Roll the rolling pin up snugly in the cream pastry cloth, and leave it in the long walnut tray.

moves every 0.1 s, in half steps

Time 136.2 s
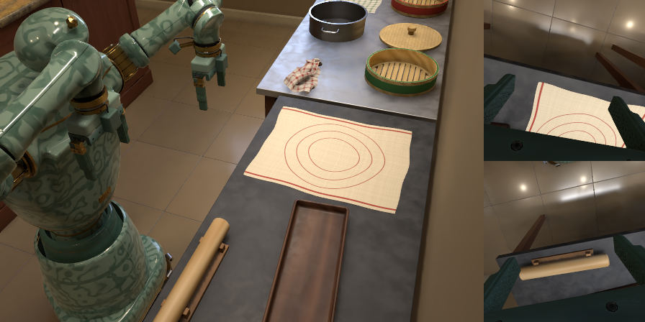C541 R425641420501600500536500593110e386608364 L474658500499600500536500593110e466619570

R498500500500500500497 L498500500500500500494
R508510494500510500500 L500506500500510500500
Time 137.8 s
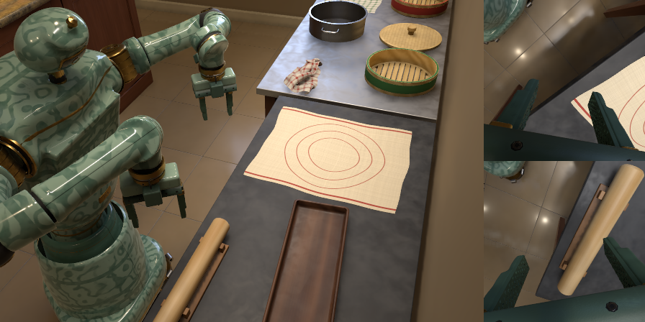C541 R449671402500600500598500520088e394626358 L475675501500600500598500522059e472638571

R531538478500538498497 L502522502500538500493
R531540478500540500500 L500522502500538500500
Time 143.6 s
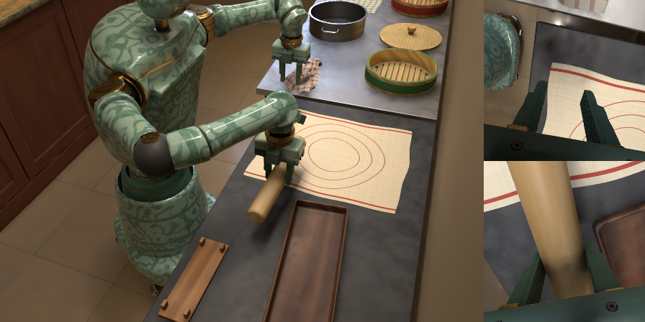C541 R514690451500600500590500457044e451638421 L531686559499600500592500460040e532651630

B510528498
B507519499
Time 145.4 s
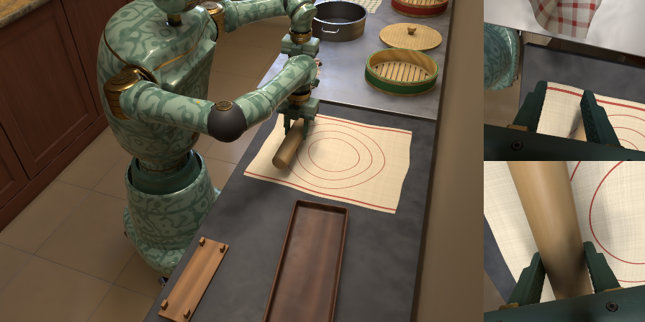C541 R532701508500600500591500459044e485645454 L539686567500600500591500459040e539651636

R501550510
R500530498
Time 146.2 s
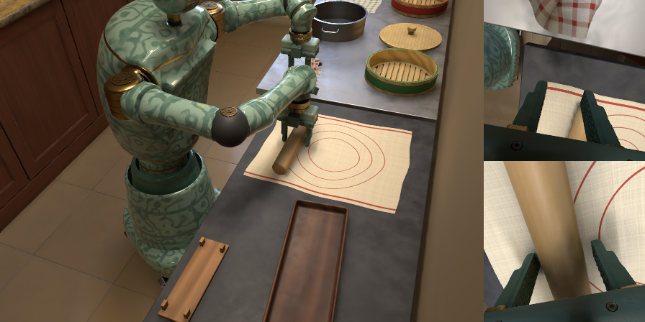C541 R532709510500600500591500459062e486650455 L539686567500600500591500459040e539651637

hold
R498492498
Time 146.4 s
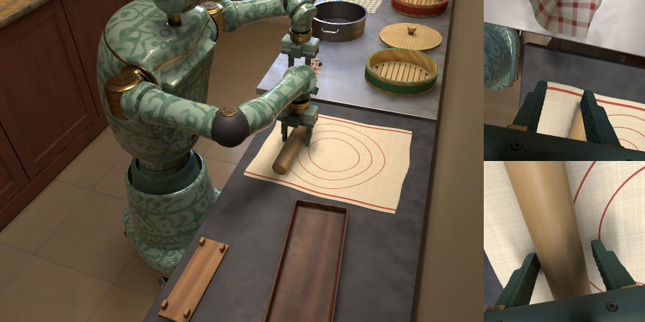C541 R532709510500600500591500459062e486650455 L539685567500600500591500459040e539651637

R498460498e498484498
R490430495500500500496 L498500498
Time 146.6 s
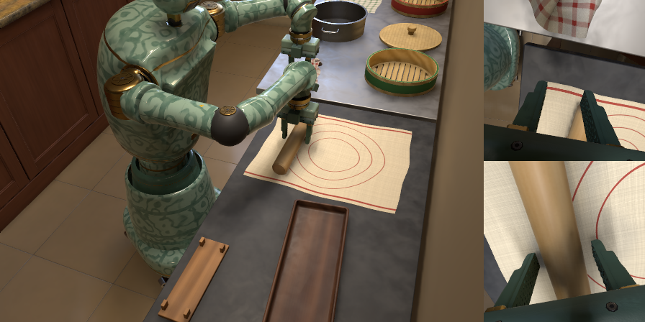C541 R532703509500600500591500459060e486648455 L539686567500600500591500459040e539651637

R467434484 L487512487
R442462471500500500495 L476526471
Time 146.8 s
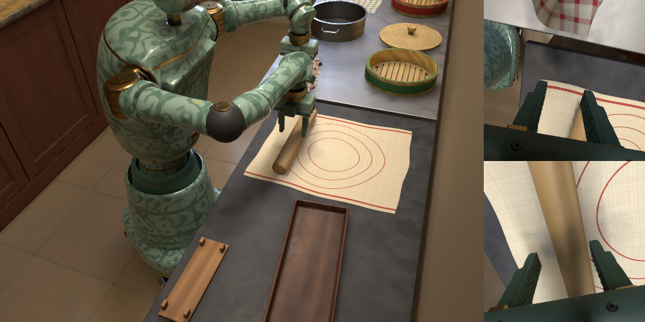C541 R528697507500600500591500459053e484644452 L538687565500600500591500459040e539651636

R425482458 L467540454
R415494455500500502495 L461546446
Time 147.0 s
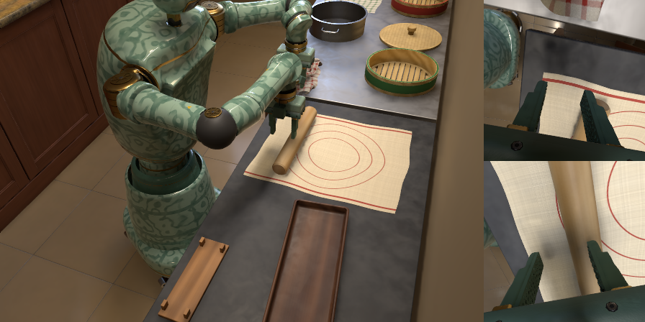C541 R522696504501600500591499459053e479643446 L535691561500600500591500459040e541653631

R413506455 L457550442
R417522459500500502492 L457550444
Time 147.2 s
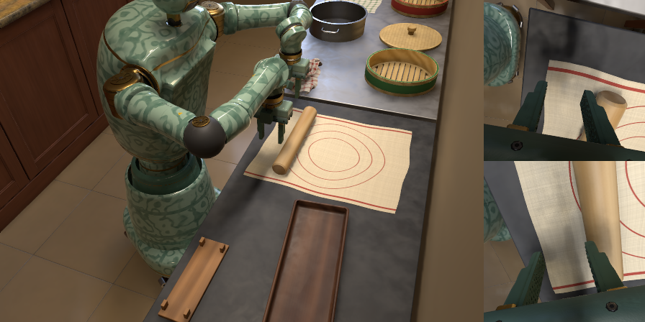C541 R510697498501600500591499459040e473643439 L530697554500600500591500459040e543657625

R426544462 L459552444e508544435
R436556466 L459550446e504546438
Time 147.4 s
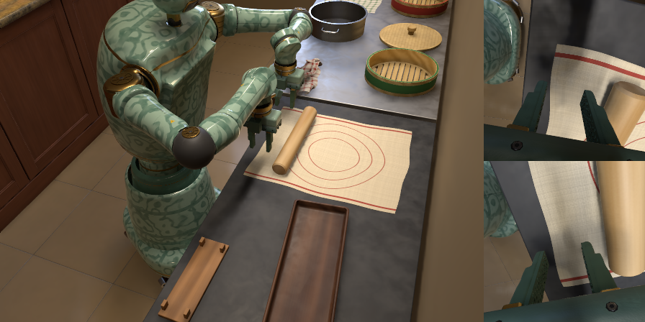C541 R503702494501600500591500459040e467646434 L525703548500600500591501459040e543661618

R461540480 L474530465
hold
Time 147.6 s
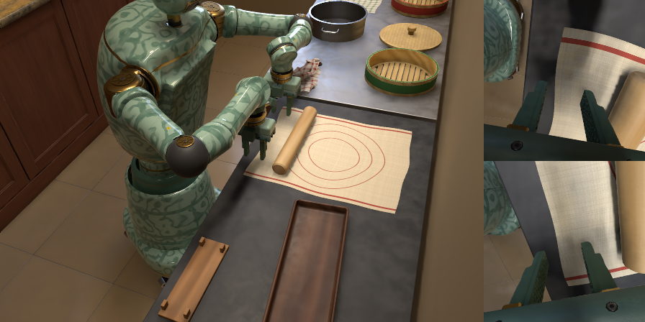C541 R500706492500600500591500459040e464649431 L523706545500600500591500459040e544664613

R496500502
hold
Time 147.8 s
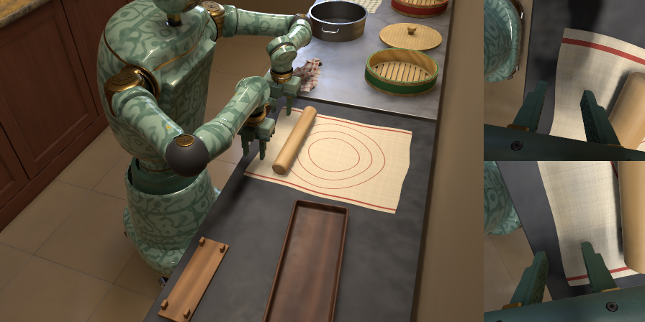C541 R500706493500600500591500459040e464649431 L523706545500600500591500459040e544664613

hold
hold
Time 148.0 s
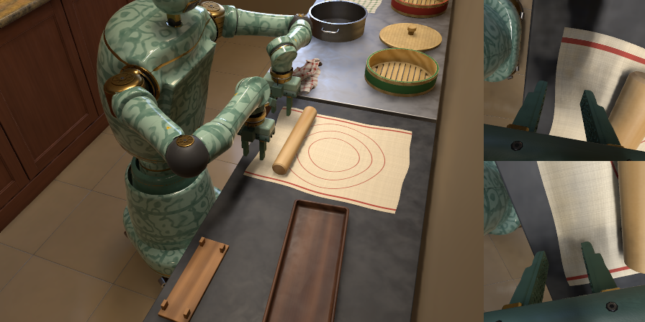C541 R500706492500600500591500459040e464649431 L523706545500600500591500459040e544664613

R502512500500500500497 L500512500500500500497
R506526498500500500495 L502526500500500500495
